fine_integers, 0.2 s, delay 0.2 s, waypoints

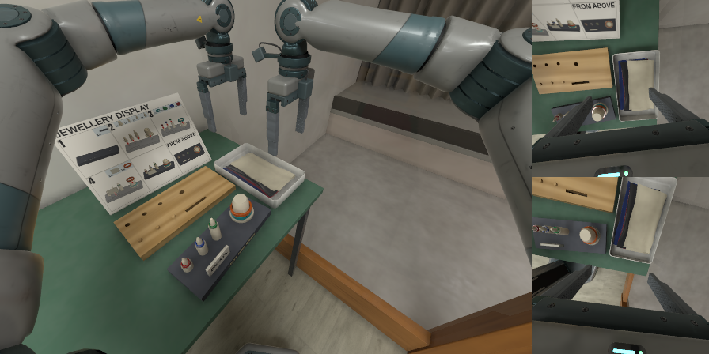R 618 8 268, 0 0 -100, 87 -50 0, 128. L 712 198 268, 0 1 -100, 87 -50 0, 128. Base. Head 7 43. Camera 139 11 567, 72 9 -68, 12 -99 0
61805,758,26753,27186,15711,-7,12800,71178,19792,26762,-27161,-15690,-91,12763,0,0,0,1180,7486

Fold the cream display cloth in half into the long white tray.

done
